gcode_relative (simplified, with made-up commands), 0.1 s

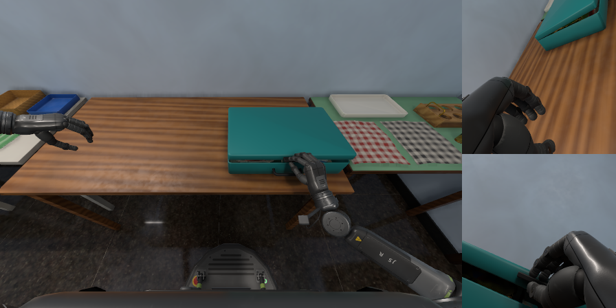R 427 -226 124, 84 34 -42, 45 0 89, 6, tips 15 37 124, 21 57 125, 4 59 125, -13 61 121, -28 56 110. L 449 506 203, 13 -17 -98, -58 79 -21, 36, tips 15 -21 124, 21 -72 125, 4 -72 125, -13 -73 122, -28 -74 110. Base. Head 0 48. Camera 98 1 587, 62 0 -78, 0 -100 0

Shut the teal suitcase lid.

T1 G91 G1 X-0.4 Y0.4 Z-3.3 A-0.1 B-0.3 C-0.2 S0.0
T2 G91 G1 X0.0 Y0.0 Z0.0 A0.0 B0.0 C0.0 S35.9
